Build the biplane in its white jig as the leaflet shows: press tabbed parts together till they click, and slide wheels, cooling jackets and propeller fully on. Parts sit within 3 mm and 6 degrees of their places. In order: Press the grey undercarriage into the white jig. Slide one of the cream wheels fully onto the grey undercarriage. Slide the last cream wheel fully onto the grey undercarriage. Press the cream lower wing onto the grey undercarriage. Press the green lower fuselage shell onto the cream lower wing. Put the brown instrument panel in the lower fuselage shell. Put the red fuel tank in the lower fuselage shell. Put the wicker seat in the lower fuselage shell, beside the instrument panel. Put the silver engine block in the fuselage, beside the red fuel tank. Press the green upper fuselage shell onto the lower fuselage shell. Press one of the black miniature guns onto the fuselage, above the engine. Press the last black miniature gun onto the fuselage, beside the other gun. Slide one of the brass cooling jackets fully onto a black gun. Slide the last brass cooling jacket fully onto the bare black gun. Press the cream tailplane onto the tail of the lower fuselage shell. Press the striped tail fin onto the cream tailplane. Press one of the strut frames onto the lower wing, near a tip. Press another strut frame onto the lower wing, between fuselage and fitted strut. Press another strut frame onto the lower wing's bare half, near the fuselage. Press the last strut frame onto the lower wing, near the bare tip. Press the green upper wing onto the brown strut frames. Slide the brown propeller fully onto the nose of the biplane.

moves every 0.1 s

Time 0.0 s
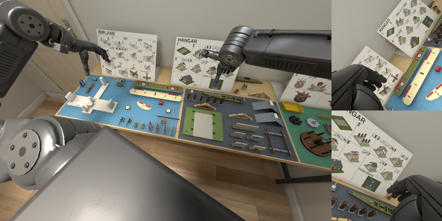C556 R553584348500600500553500584081t513490603i518589604m503590605r489590602l476588586e585522268 L432572349500600500447500415081t513510603i518411604m503410605r489410602l476412586e381562276 E532556

R500499498 L500499498
B499502500
B497507499
B494514497
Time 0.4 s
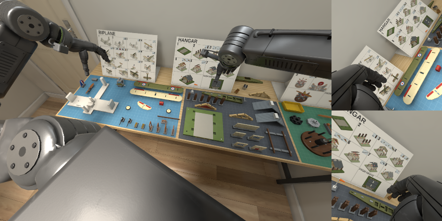C556 R553584348500600500553500585081t513490603i518589604m503590605r489590602l476588586e584522268 L431572349500600500447500415081t513510603i518411604m503410605r489410602l476412586e381562275 E532556

R498499499 L498500499 B492521495
B489527494
B486534493
B484540492
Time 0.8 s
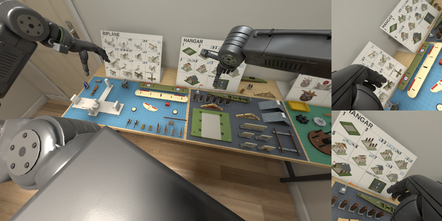C556 R553584348500600500553500585081t513490603i518589604m503590605r489590602l476588586e586522268 L431572349500600500447500415081t513510603i518411604m503410605r489410602l476412586e383562275 E532556

B482545491
B480549490
B478553489
B477557488
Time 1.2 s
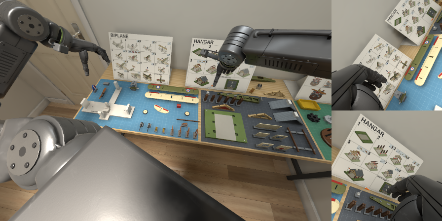C556 R553584348500600500553500585081t513490603i518589604m503590605r489590602l476588586e584522268 L431572349500600500447500415081t513510603i518411604m503410605r489410602l476412586e381562275 E532556

B476560488
B476561488
B476562487
B475563487
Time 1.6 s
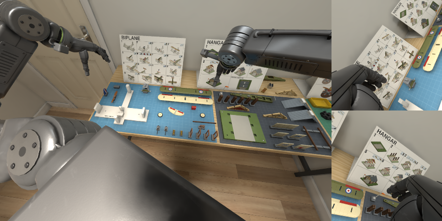C556 R553584348500600500553500585081t513490603i518589604m503590605r489590602l476588586e585522268 L432572349500600500447500415081t513510603i518411604m503410605r489410602l476412586e382562276 E532556

B475562487
B476560488
B477558488
B477555489
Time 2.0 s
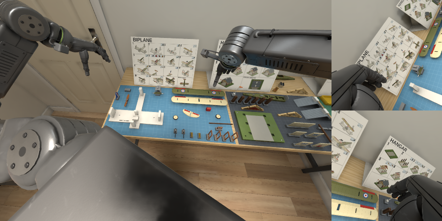C556 R554584348500600500553500585081t513490603i518589604m503590605r489590602l476588586e585522268 L432572349500600500447500415081t513510603i518411604m503410605r489410602l476412586e382562276 E532556

B479552490
B481547490
B483542491
B485536493
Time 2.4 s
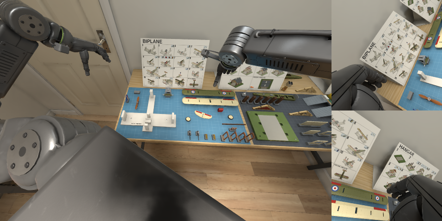C556 R554584348500600500553500585081t513490603i518589604m503590605r489590602l476588586e588522267 L432572349500600500447500415081t513510603i518411604m503410605r489410602l476412586e384562275 E532556

B488530494
B491524495
B493517496
B496510498
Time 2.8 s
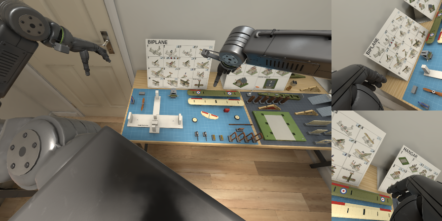C556 R554584348500600500553500584081t513490603i518589604m503590605r489590602l476588586e586522267 L432572349500600500447500415081t513510603i518411604m503410605r489410602l476412586e383562275 E532556

hold
hold
hold
L500500499
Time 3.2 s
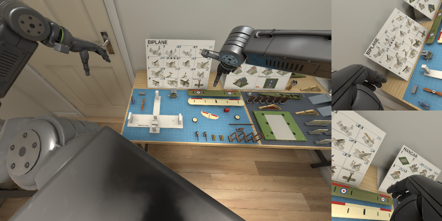C556 R554584348500600500553500584081t513490603i518589604m503590605r489590602l476588586e584522268 L432572349500600500447500415081t513510603i518411604m503410605r489410602l476412586e381562276 E532556

L498502500500500499500
L498506502499501497500e501506501
L499510504498501496500e503511504
L501515507497502494500e504516505
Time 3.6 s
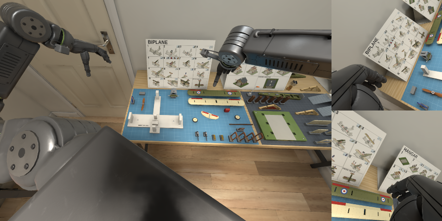C556 R553584348500600500553500585081t513490603i518589604m503590605r489590602l476588586e585522268 L432574351503600498446500416081t513510603i518411604m503410605r489410602l476412586e382563276 E532556

L502521509497503492500e506520506
L504527512496504490500e508524508
L507532514495505488500e511529511
L513537516495507487500e514532514
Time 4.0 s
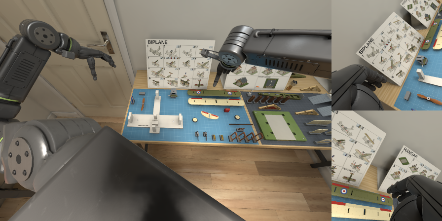C556 R553584348500600500553500585081t513490603i518589604m503590605r489590602l476588586e585522268 L433583355514599493442502418081t513510603i518411604m503410605r489410602l476412586e384571278 E532556

L520542518495508486500e518535517
L529546519496510486500e521536521
L538549520496512486500e525536525
L548550520497514486500e530535530
